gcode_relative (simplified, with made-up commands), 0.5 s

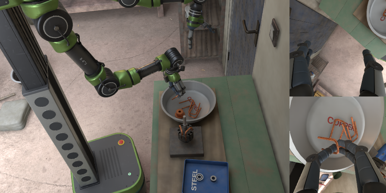R 534 -147 92, 17 -34 -93, 42 -83 38, 0, tips 0 -9 145, 12 7 146, -12 8 146. L 735 41 255, 27 -6 -96, -94 -25 -24, 126, tips 0 75 145, 12 -74 147, -12 -74 147. Base. Camera 226 -1173 1232, 9 69 -72, 95 -26 -14

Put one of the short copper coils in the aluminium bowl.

T1 G91 G1 X9.9 Y-19.9 Z-34.7
T1 M100 (thumb) 0.0 -1.9 1.0
T1 M100 (index) 0.0 1.2 0.4
T1 M100 (middle) 0.0 1.3 0.8
